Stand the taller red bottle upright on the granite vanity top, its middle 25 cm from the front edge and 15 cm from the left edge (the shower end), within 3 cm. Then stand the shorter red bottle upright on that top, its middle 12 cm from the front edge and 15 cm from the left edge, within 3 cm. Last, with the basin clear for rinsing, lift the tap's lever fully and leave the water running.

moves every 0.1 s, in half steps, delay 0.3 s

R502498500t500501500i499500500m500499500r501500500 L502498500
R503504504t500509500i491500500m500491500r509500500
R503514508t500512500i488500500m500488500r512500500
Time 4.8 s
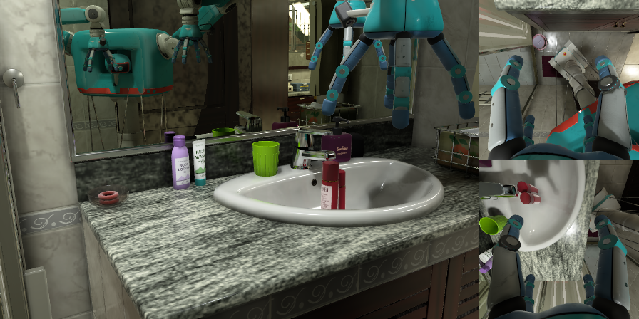C516 R558514478500600499472499404126t500427623i572500623m500572623r428500623e629452468 L544521369500600499528501596126t500573623i573500623m500427623r427500623e511472305

R503514508t500511499i489500499m500489499r511500499
Rt500508499i490500499m500490499r510500499
Rt500506500i489500500m500489500r511500500
Rt500505500i488500500m500488500r512500500
Rt500505500i488500500m500488500r512500500
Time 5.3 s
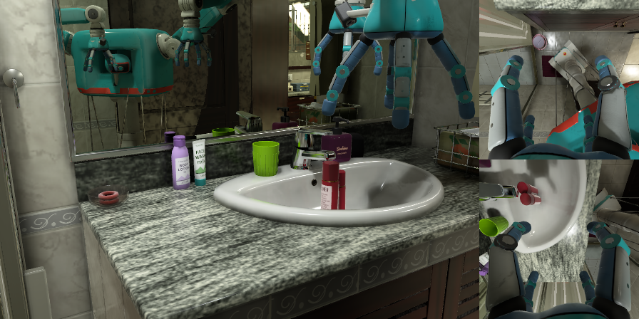C516 R558516479500600499472499404106t500440623i559500623m500559623r441500623e629453469 L544521369500600499528501596126t500573623i573500623m500427623r427500623e511472305

Rt500506500i488500500m500488500r512500500
Rt500508500i495500500m500495500r505500500
R502494500t500509500i495500500m500495500r505500500
Rt500509500
Rt500502500i492500499m500492499r508500499
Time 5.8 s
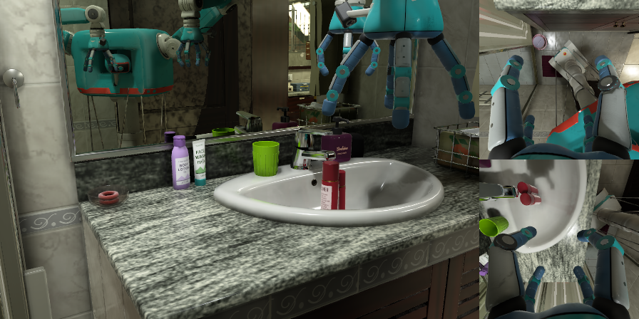C516 R558516479500600499472499404080t500449623i543500623m500543623r457500623e629453469 L544521369500600499528501596126t500573623i573500623m500427623r427500623e511473305

Rt500513498i477500494m500477494r523500494
Rt500505499i494500499m500494499r506500499
R502498500t500501500i507500501m500507501r493500501
R504500503t500496501i513500503m500513503r487500503
R508506515504504499500
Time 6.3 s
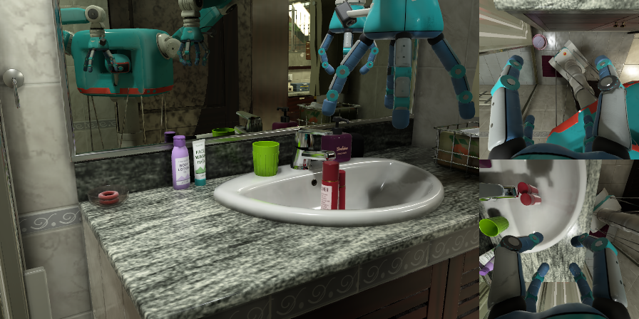C516 R558516479500600499472499404051t500463622i528500621m500528621r472500621e629453469 L544521369500600499528501596126t500573623i573500623m500427623r427500623e511473305

R514516528506506499500e512524517
R521526539508508499500e520542526
R527536551512512500500e524554529
R528544559516514500500e524562529
R528554561518516500500
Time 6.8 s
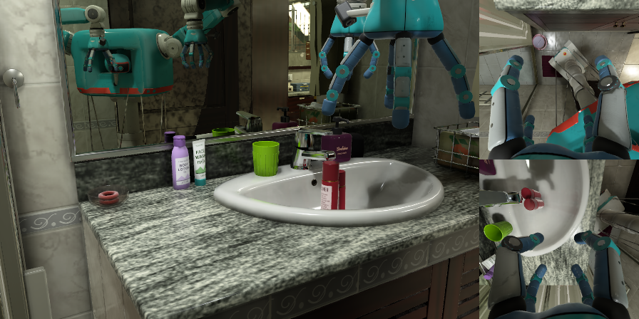C516 R560519483501600502469502405065t500461623i539500623m500539623r461500623e630455470 L544521368500600499528501596126t500573623i573500623m500427623r427500623e511472305

R528564561518518500500
R522570556520520499500e515582524
R517576550522522501500e511584519
R508576541523520503500e506604517
R500576532523520505500e502610512
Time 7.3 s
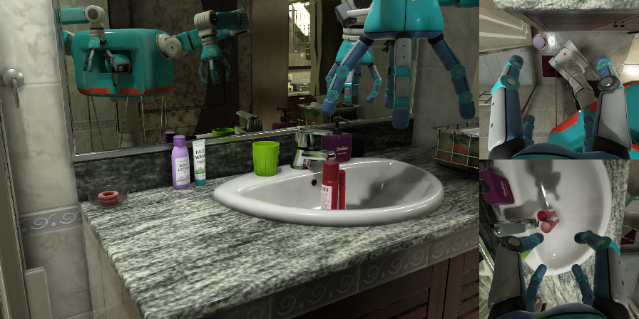C516 R567534500502598517456516412065t500461623i539500623m500539623r461500623e637475479 L544521369500600499528501596126t500573623i573500623m500427623r427500623e511473305

R491572521523518507500e492602503
R485564512521516507500e488594498
R482554502519516508500e481590492
R479546497517514508500e478580489
R479538493515512508500e482564488
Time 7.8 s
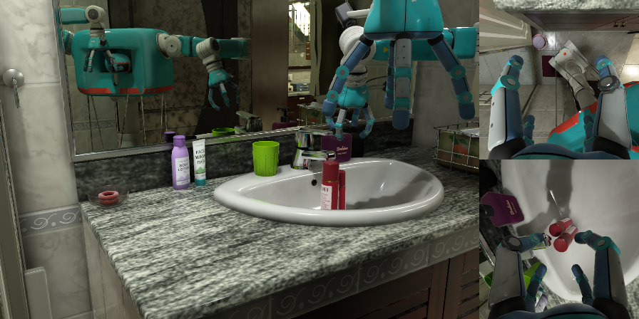C516 R567555509503593536440531427065t500461623i539500623m500539623r461500623e638502483 L544521369500600499528501596126t500573623i573500623m500427623r427500623e511472305

R481528492513510508500e484550488
R487518492509506507500e488536489
R491508493504504503500e493524493
R497502496502502502500e496508499
Re500502500
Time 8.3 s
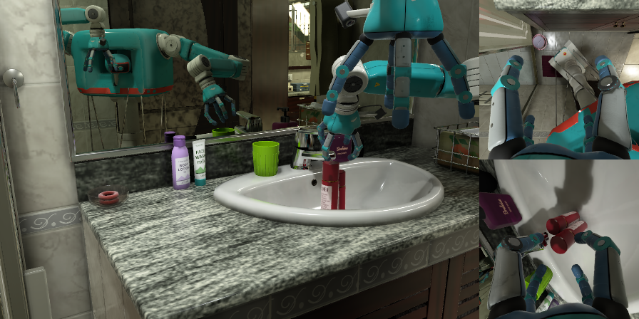C516 R561566508502587549429535439065t500461623i539500623m500539623r461500623e633522480 L544521369500600499528501596126t500573623i573500623m500427623r427500623e511472305

hold
R502498500
hold
R499504504500504500500
R495514507500508500500
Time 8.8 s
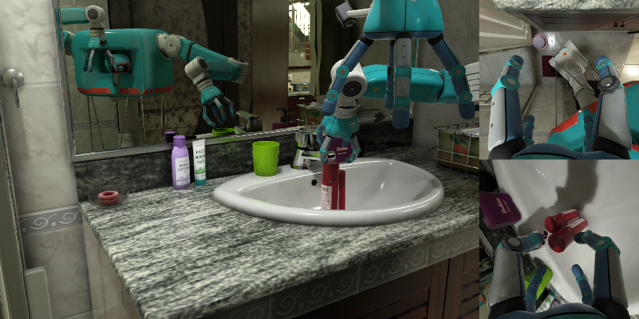C516 R560567508501587550428535440065t500461623i539500623m500539623r461500623e632525479 L544521369500600499528501596126t500573623i573500623m500427623r427500623e511473305

R496524513500510500500
R496534519500512500500
R497538523500508500500
R501538522
R503532520
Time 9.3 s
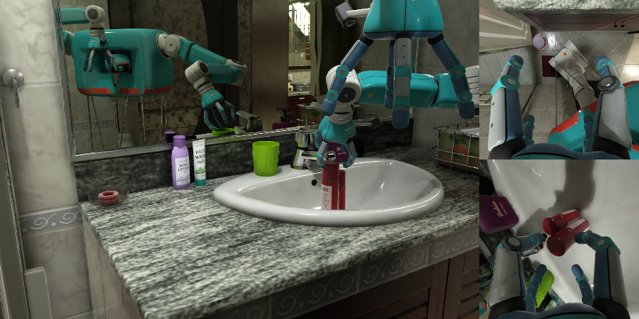C516 R559571510504587550424535445065t500461623i539500623m500539623r461500623e629527479 L544521369500600499528501596126t500573623i573500623m500427623r427500623e511473305

R504526516
R503514510
hold
R502498500
hold
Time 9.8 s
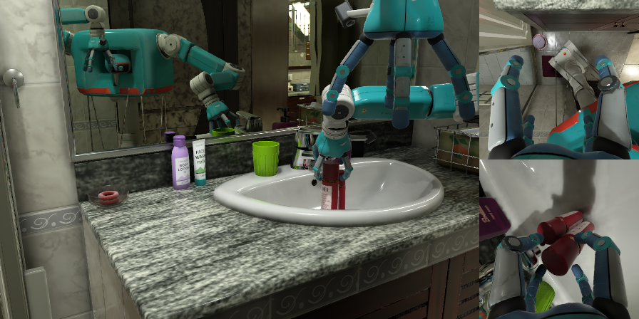C516 R559581515506587550423535447065t500461623i539500623m500539623r461500623e627531477 L544521369500600499528501596126t500573623i573500623m500427623r427500623e511473305

Rt500501500i498500500m500498500r502500500
Rt500510500i490500500m500490500r510500500
Rt500512500i488500500m500488500r512500500
Rt500511500i489500500m500489500r511500500
Rt500503499i494500498m500494498r506500498
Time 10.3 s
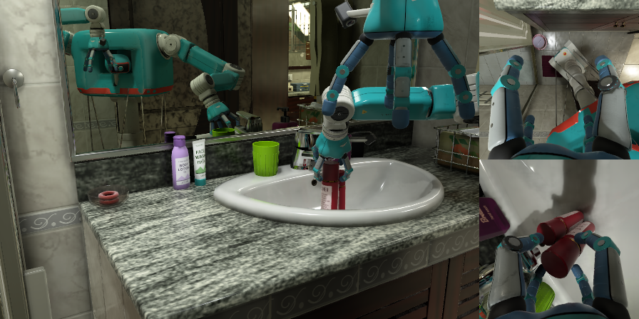C516 R559581515506587550423535447063t500461623i538500623m500538623r462500623e627531477 L544521369500600499528501596126t500573623i573500623m500427623r427500623e511473305

Rt500505497i486500495m500487495r511500495
Rt500511494i478500490m500478490r518500491
Rt500513495i476500490m500476490r519500492
Rr517500493
R503490490t500511496i476500490
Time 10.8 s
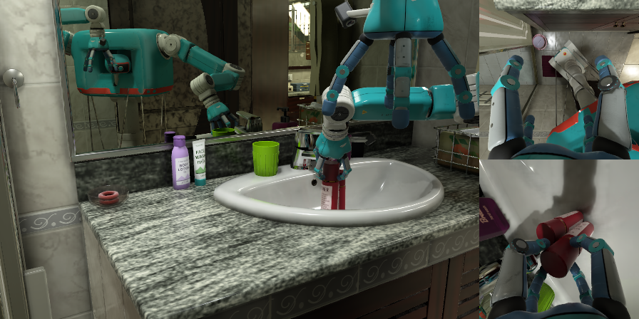C516 R559582515506587549423535447043t500473622i530500623m500530623r475500621e628531477 L544521369500600499528501596126t500573623i573500623m500427623r427500623e511473305

R501484476
R499476466
R499470460
R495458460
R489442461e488470514
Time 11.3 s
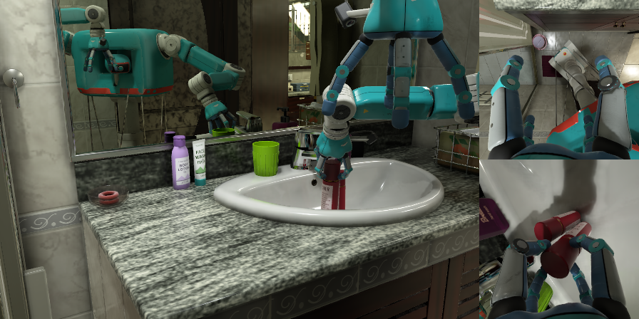C516 R559580512505587550423535447041t500474621i530500623m500529623r476500621e628531477 L544521369500600499528501596126t500573623i573500623m500427623r427500623e511473305

R483428462e481450521
R479416461e473442522
R479414461e468444518
R481420462e470442516
R484436472e473448512
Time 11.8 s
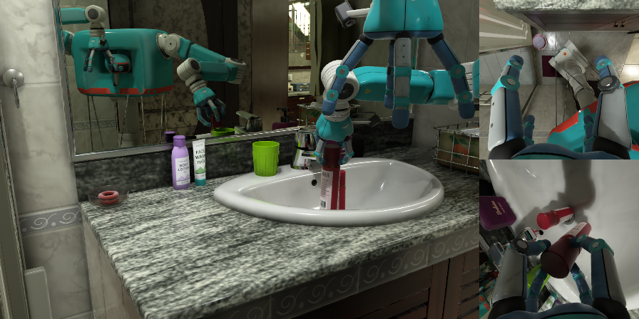C516 R556566502506587550423536447041t500474621i530500623m500529623r476500621e626525480 L544521369500600499528501596126t500573623i573500623m500427623r427500623e511472305

R491456481e483466506
R496474488i476500489m501477490r515500494e494486503
Rm501477490e496496501
Rm501477490
Rm502477491
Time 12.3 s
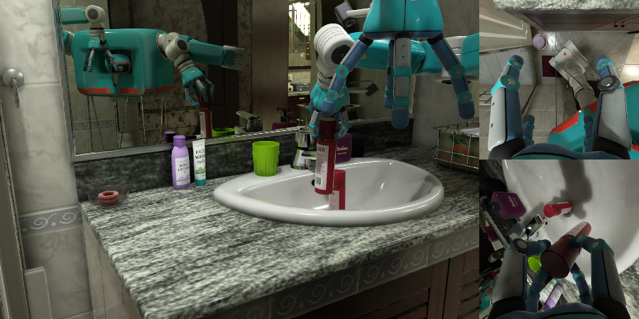C516 R551549494506587550423536447041t500474621i530500623m500529622r476500621e619511483 L544521369500600499528501596126t500573623i573500623m500427623r427500623e511473305

Rm502477491
R489492493500496500500m502477490e492494501
R474484485500490500500m502477490e478488501
R452476474500480500500m502477490e462490499
R432474463500470500500m502477490e447486497
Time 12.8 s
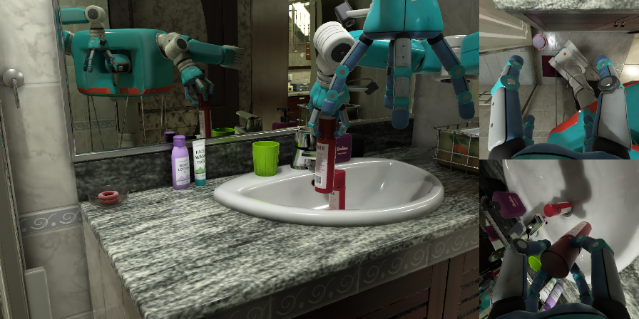C516 R551549494506587550424536446041t500474621i530500623m500529623r476500621e618511484 L544521369500600499528501596126t500573623i573500623m500427623r427500623e511473305

R419472456500466500500m502477490e434488493
R413472453500464500500m502477490e432492489
R413478453500462500500m502477490e434488487
R415482455500462500500m502477490e435494483
R415488455498464500500m502477490e437504478
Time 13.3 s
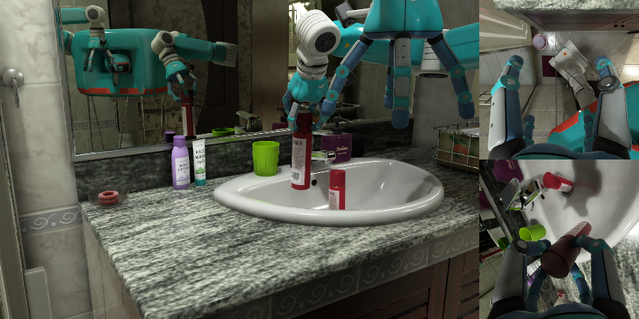C516 R533543485494587550439536429041t500474621i530500623m500529623r476500621e606508483 L544521369500600499528501596126t500573623i573500623m500427623r427500623e511473305

R415492453498464500500m502477490e436506474
R415496455500462500500m503477490e438504472
R413498455500462500500m503477490
R415500455500462500500m503477490
R415500453500462500500m503477490
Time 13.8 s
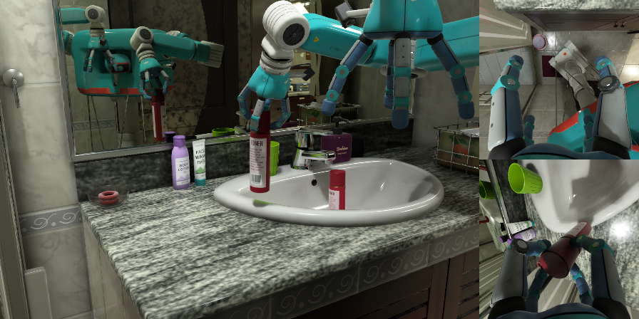C516 R508541472478587544468536412041t500474621i530500623m500529623r476500621e588507478 L544521369500600499528501596126t500573623i573500623m500427623r427500623e511472305

R415500455500464500500m503477490
R415500455500464500500m503477490
R419506456500464500500m503477490
R426514460500466502500m503477490
R448530471500476502500m503477490
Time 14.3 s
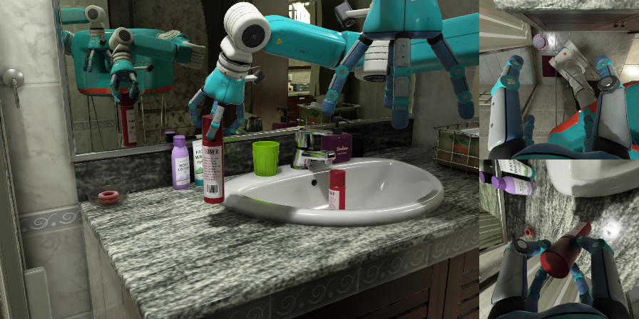C516 R483542460465587534501536407041t500474621i530500623m500529623r476500621e571508468 L544521369500600499528501596126t500573623i573500623m500427623r427500623e511473305

R476548485500490500500m503477490
R496552497500498500500m503477490
R502540502m503477490
R504526499m503477490
R504518497m504477490
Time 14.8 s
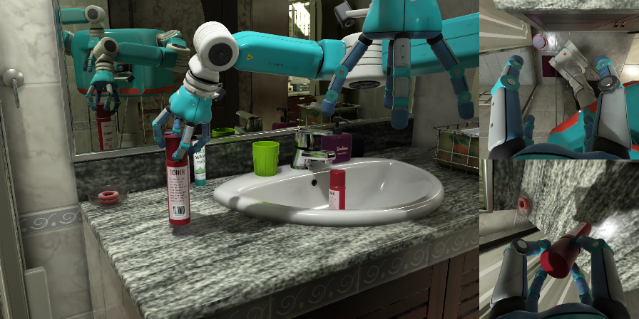C516 R468552452459588526521536409041t500474621i530500623m500529623r476500621e561510457 L544521369500600499528501596126t500573623i573500623m500427623r427500623e511473305

R502510498m504477490
Rm504477490
Rm504477490
Rm504477490r515501495
R504510501t500509496i478500491m502479491r513500495
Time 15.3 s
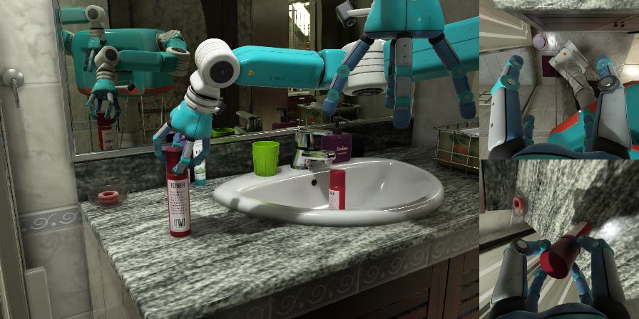C516 R468557452458587526521537409041t500474621i530500622m500529622r476500621e561514457 L544521368500600499528501596126t500573623i573500623m500427623r427500623e511473305

R504506501t500504498i490500497m502490497r506500498
R504500501t500499500i500500501m500501500r500500499
R502498500t500499500i502500500m500502500r498500500
R502498500500500500500t500498500i502500500m500503500r497500500
Rt500497500i503500499m500503500r497500500
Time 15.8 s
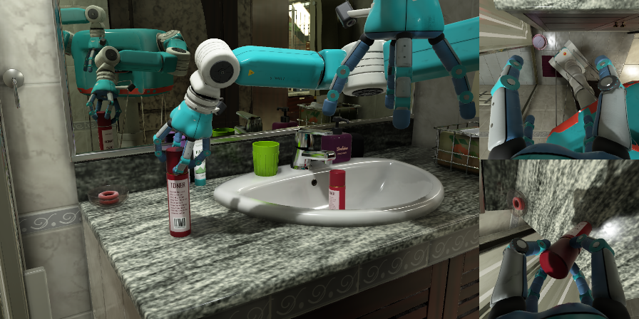C516 R468557452458587525521537409042t500474621i530500622m500529622r475500621e561514457 L544521368500600499528501596126t500573623i573500623m500427623r427500623e511473305

Rt500489501i510500500m500509500r489500501
Rt500488501m500509500r487500501
Rr489500501
R504494499t500498501i500500501m500502501r496500501
R511480494r499500501
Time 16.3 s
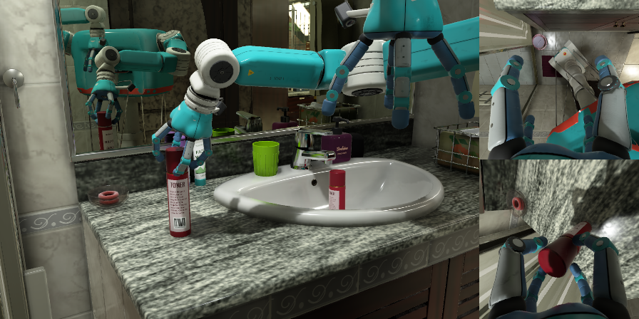C516 R468557452458587525521536409057t500465622i537500623m500536623r468500622e561514457 L544521369500600499528501596126t500573623i573500623m500427623r427500623e511473305

R523462489i498500500
R539448489m500499500
R556448498
R574472522500498500500
R585498545500496500500
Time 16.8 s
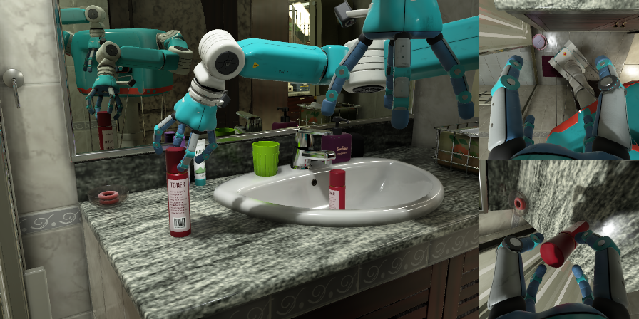C516 R471552451458587525521537409066t500461623i539500623m500540623r461500623e562512459 L544521369500600499528501596126t500573623i573500623m500427623r427500623e511473305

R588510555
R588512557498496500500
R586514557
R588514557500498500500
R588512557500496500500
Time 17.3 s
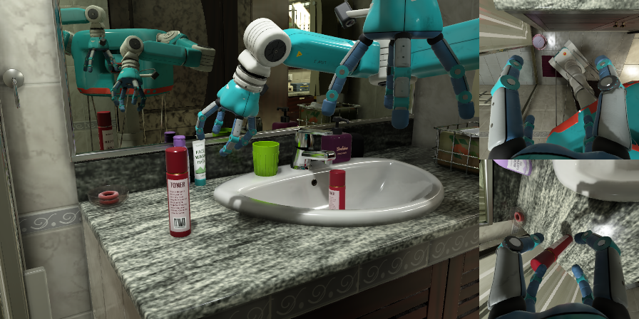C516 R492549460457587524523537410065t500461623i539500623m500539623r461500623e580511473 L544521369500600499528501596126t500573623i573500623m500427623r427500623e511473305

R588512557
R586514557500498500500
R586514557500496502500
R586512557
R586512557500498500500
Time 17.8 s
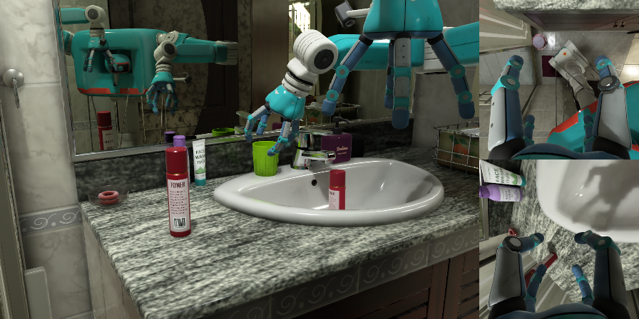C516 R517553476456587523525536410065t500461623i539500623m500539623r461500623e607506483 L544521369500600499528501596126t500573623i573500623m500427623r427500623e511473305

R586514555500496500500
R586514557
R586514557498496500500
R586512557498496500500
R586512557500496500500
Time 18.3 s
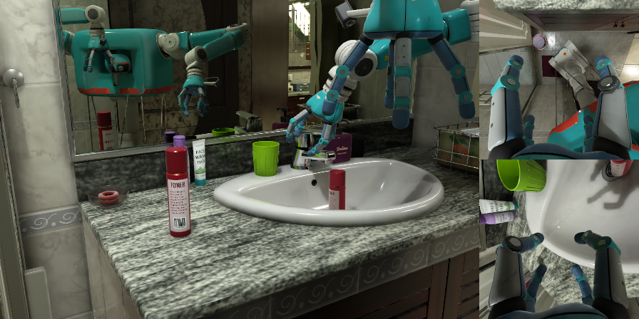C516 R540558492455587521528536411065t500461623i539500623m500539623r461500623e632489483 L544521369500600499528501596126t500573623i573500623m500427623r427500623e511473305

R584514555
R578514554500498500500
R571514551500498502500
R555530549500498502500
R532552546
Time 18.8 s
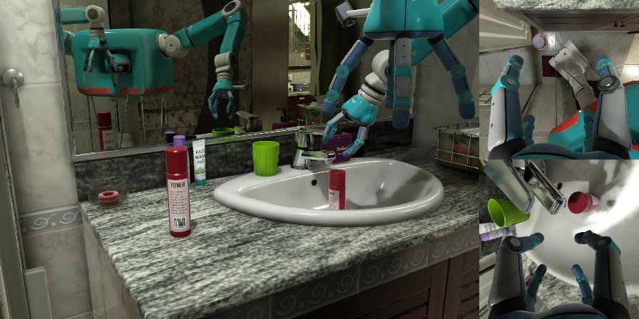C516 R564563507454587519530535411065t500461623i539500623m500539623r461500623e638468476 L544521368500600499528501596126t500573623i573500623m500427623r427500623e511473305

R510554533498498500500
R494540519
R491522505
hold
R502498500
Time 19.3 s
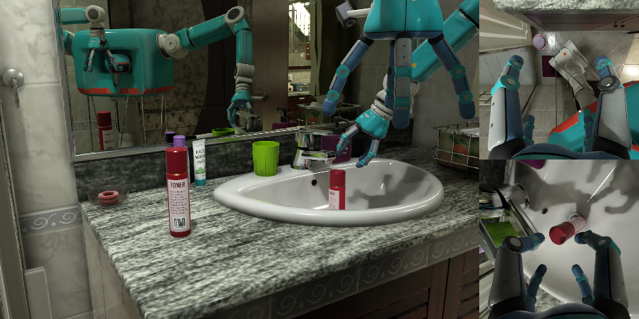C516 R573574519453587518531535411065t500461623i539500623m500539623r461500623e639474478 L544521369500600499528501596126t500573623i573500623m500427623r427500623e511473305

hold
hold
R504498497502498502500
R508498499503498508500
R506508503503500510500
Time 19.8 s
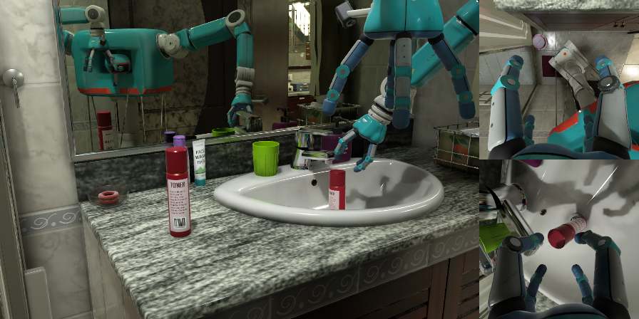C516 R573576519453586518531535412065t500461623i539500623m500539623r461500623e639477480 L544521369500600499528501596126t500573623i573500623m500427623r427500623e511473305

R501520506505500509500
R493530507503500508500
R485534510
R479536511
R475536509
